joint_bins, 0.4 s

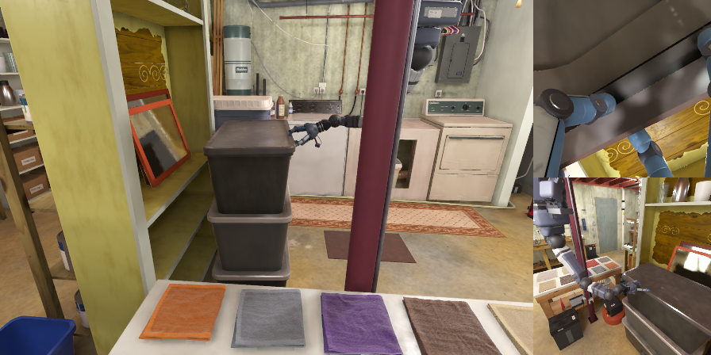R joints -15 27 64 -66 -24 -10, 419 399 306, 16 91 -39, -14 41 90, 24, tips 0 -19 145, 90 -3 145, -3 21 145, -101 0 140. Torso joints 667. Base. Camera -1160 805 677, 92 -15 -35, -16 -99 0

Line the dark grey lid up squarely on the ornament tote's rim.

127 126 124 133 132 117 15 128 128 128 128 128 128 128 128 128 128 128 128 128 128 128 128
